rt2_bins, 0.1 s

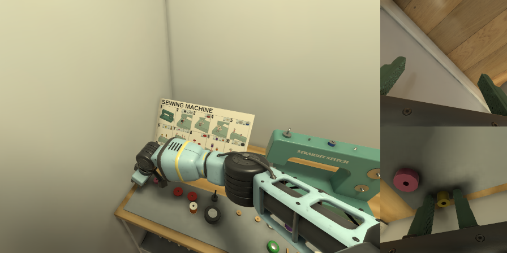R 602 57 792, 23 25 -94, -74 67 0, 30. L 46 355 372, 3 12 -99, -100 1 -3, 110. Base. Head -15 38. Camera 159 -23 1397, 76 -21 -61, -26 -96 0

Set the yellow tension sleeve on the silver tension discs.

0 128 128 128 128 128 128 224 128 128 128 128 128 128 0 128 128 128 128 128
